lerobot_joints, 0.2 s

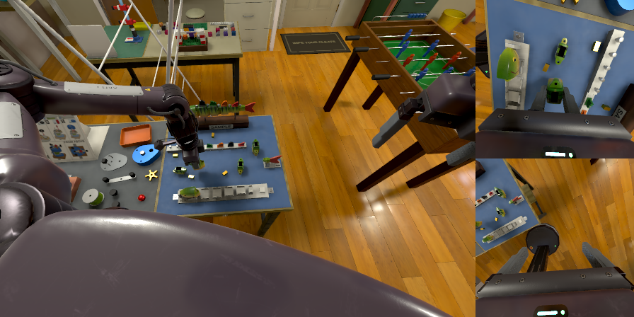R joints -17 139 44 121 -75 47 154, 387 -218 1229, 0 0 -100, 0 -100 0, 110. L joints 86 60 -112 108 -66 -10 74, 411 280 881, 0 0 -100, 88 48 0, 30. Torso joints 803. Base. Head 18 59. Camera 120 22 1499, 49 16 -86, 30 -95 0
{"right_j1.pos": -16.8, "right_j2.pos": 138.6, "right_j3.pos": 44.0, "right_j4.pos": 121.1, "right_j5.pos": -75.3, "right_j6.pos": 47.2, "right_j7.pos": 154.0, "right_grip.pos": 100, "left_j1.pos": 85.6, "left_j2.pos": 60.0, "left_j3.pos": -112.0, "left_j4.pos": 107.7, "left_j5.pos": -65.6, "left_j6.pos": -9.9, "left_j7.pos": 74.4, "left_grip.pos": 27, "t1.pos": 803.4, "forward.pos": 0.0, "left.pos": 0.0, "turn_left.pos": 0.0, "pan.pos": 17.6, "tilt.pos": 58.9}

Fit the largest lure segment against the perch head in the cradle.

{"right_j1.pos": -16.8, "right_j2.pos": 138.6, "right_j3.pos": 43.9, "right_j4.pos": 121.1, "right_j5.pos": -75.3, "right_j6.pos": 47.2, "right_j7.pos": 154.0, "right_grip.pos": 100, "left_j1.pos": 89.0, "left_j2.pos": 61.3, "left_j3.pos": -112.6, "left_j4.pos": 117.3, "left_j5.pos": -68.9, "left_j6.pos": -11.1, "left_j7.pos": 79.9, "left_grip.pos": 0, "t1.pos": 803.3, "forward.pos": 0.0, "left.pos": 0.0, "turn_left.pos": 0.0, "pan.pos": 17.6, "tilt.pos": 58.9}
